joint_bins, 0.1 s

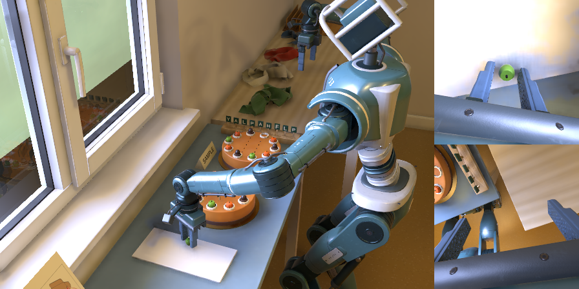R joints 120 75 -94 121 -70 107 -131, 338 -319 304, 0 0 -100, 0 -100 0, 110. L joints 87 85 -111 96 -93 65 -99, 367 505 27, 1 0 -100, 94 -34 1, 34. Torso joints 375. Base. Camera -308 1497 1070, 43 -74 -51, -87 -50 -1

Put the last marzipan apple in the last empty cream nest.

128 128 128 128 128 128 128 255 128 128 128 128 128 128 128 43 128 128 128 128
